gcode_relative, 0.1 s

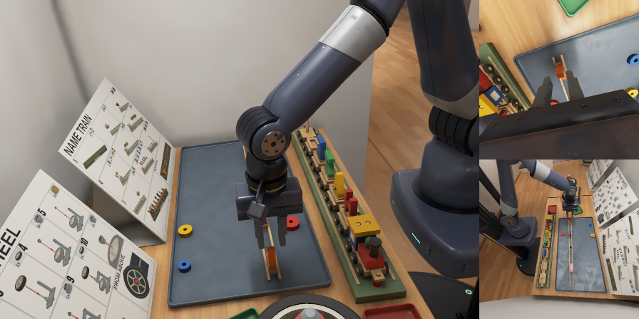R 474 124 92, 1 -1 -100, 100 0 1, 28. Base. Camera 518 661 601, -1 -85 -52, -99 7 -10

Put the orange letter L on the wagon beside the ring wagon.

G91 G1 X0.2 Y-0.9 Z-3.0 A0.0 B-0.1 C0.5 S28.3
